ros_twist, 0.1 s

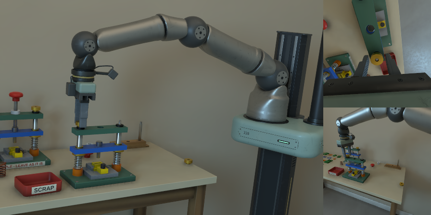R 691 -296 983, 0 0 -100, 48 87 0, 39. Base. Camera 1640 654 1304, -80 -56 -19, -59 80 9

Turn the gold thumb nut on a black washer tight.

twist: {linear: {x: 0.000, y: 0.000, z: 0.000}, angular: {x: 0.00, y: -0.02, z: 2.05}}
gripper: {position: 0.039}
cmd_vel: {linear: {x: 0.000, y: 0.000}, angular: {z: 0.00}}
